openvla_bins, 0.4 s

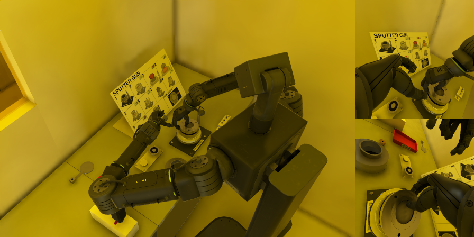R 21 35 1478, 13 63 76, -97 25 -4, 22, tips 13 22 105, 20 57 105, 6 57 106, -8 36 47, -18 35 43. L -50 6 1357, 63 11 77, 56 62 -55, 65, tips 13 -1 105, 20 -78 106, 6 -78 105, -8 -34 56, -18 -33 50. Base. Camera 1249, 0 -66 -75

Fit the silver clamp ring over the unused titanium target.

128 128 128 128 127 129 135 128 120 128 128 134 128 128 135 127 128 127 132 128 127 130 128 128 128 128 128 128 204 128 128 128 128 128 128 128 128 128 128 128 128 128 128 128 128 128 128
